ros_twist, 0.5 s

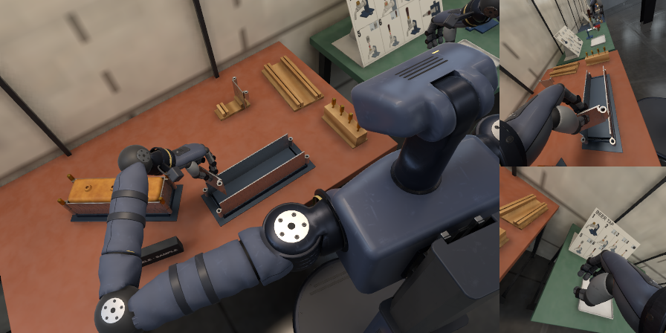R 445 -399 211, 0 1 -100, 100 0 0, 21, tips 15 29 124, 21 65 125, 4 65 125, -13 65 122, -27 67 109. L 371 322 158, -18 -23 -96, -54 83 -10, 0, tips 15 -41 123, 23 -52 125, 6 -52 125, -10 -43 56, -22 -41 51. Base. Camera -178 318 946, 55 -10 -83, -37 -92 -13

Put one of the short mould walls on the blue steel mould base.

right_twist: {linear: {x: 0.000, y: 0.000, z: 0.000}, angular: {x: 0.00, y: 0.00, z: 0.00}}
right_gripper: {position: 0.021}
right_thumb: {thumb_x: 0.000, thumb_y: 0.000, thumb_z: 0.000}
right_index: {index_x: 0.000, index_y: 0.000, index_z: 0.000}
right_middle: {middle_x: 0.000, middle_y: 0.000, middle_z: 0.000}
right_ring: {ring_x: 0.000, ring_y: 0.000, ring_z: 0.000}
right_little: {little_x: 0.000, little_y: 0.000, little_z: 0.000}
left_twist: {linear: {x: -0.003, y: 0.011, z: -0.054}, angular: {x: -0.02, y: 0.01, z: -0.29}}
left_gripper: {position: 0.001}
left_thumb: {thumb_x: 0.000, thumb_y: 0.000, thumb_z: 0.000}
left_index: {index_x: 0.000, index_y: 0.000, index_z: 0.000}
left_middle: {middle_x: 0.000, middle_y: 0.000, middle_z: 0.000}
left_ring: {ring_x: 0.000, ring_y: 0.000, ring_z: 0.000}
left_little: {little_x: 0.000, little_y: 0.000, little_z: 0.000}
cmd_vel: {linear: {x: 0.000, y: 0.000}, angular: {z: 0.000}}
